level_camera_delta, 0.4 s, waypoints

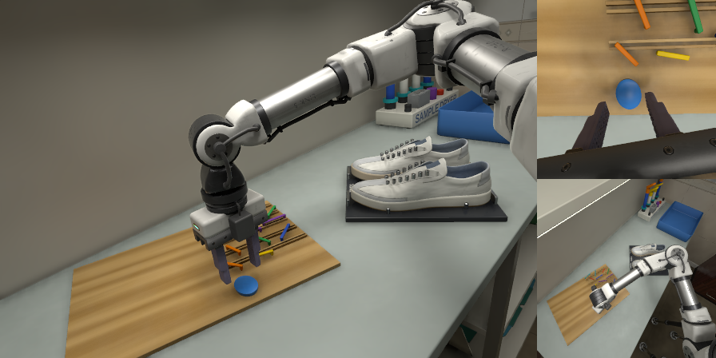R -99 357 461, -1 100 0, 79 1 61, 49. Base. Camera 1212, -6 40 91, 99 14 0

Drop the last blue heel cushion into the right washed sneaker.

R503530502500508500500 B500500500
